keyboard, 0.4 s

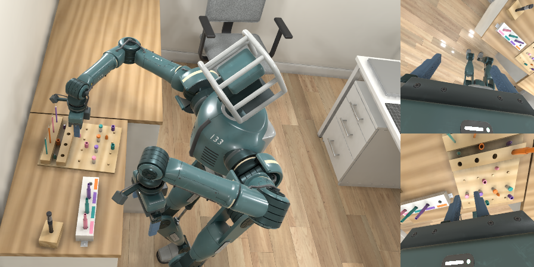R -230 1250 1107, 0 100 -1, -4 1 100, 30. L 39 978 612, 0 100 0, -42 0 91, 110. Base. Camera 1428, 14 72 68, 98 -19 0

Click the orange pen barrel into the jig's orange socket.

R> a32 f8 w85 e1
